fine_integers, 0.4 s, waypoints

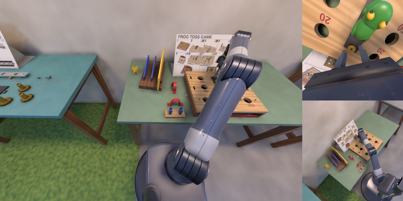R 585 -310 111, 0 0 -100, -72 70 0, 40. Base. Head 0 53. Camera 15 152 561, 60 0 -80, 0 -100 0
58523,-30977,11053,-12171,28922,-49,3966,0,0,0,-2,9260

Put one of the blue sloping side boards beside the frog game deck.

61834,-19411,17075,-17798,25778,-3181,3966,4,-2,0,-9,9255
